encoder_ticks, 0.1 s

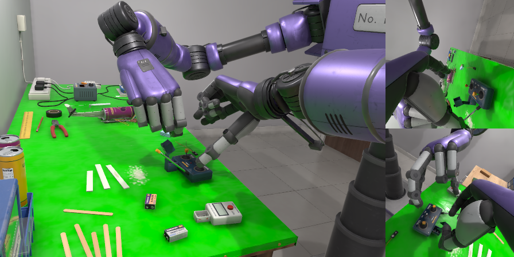R joints 63 33 -48 89 99 -101 -44, 658 -235 132, -26 -11 -96, -19 98 -6, 16, tips 30 52 196, 29 113 198, 11 76 129, -18 71 115, -37 68 104. L joints 89 27 -104 121 28 -22 12, 576 -162 141, 51 -44 -74, 37 89 -27, 168, tips 26 18 216, 42 -183 218, 11 -183 219, -17 -70 116, -38 -68 104. Torso joints 412. Camera 935 550 443, -39 -86 -33, -92 38 10
2764,2429,1496,3059,3170,896,1545,16,30,52,196,29,113,198,11,76,129,-18,71,115,-37,68,104,3062,2357,866,3430,2370,1797,2180,168,26,18,216,42,-183,218,11,-183,219,-17,-70,116,-38,-68,104,412

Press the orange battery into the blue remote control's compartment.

2764,2429,1496,3059,3170,896,1545,15,29,52,196,29,111,197,10,76,130,-18,71,115,-37,68,104,3061,2357,866,3430,2369,1797,2180,165,26,6,218,42,-178,219,11,-178,219,-17,-71,115,-37,-68,104,412
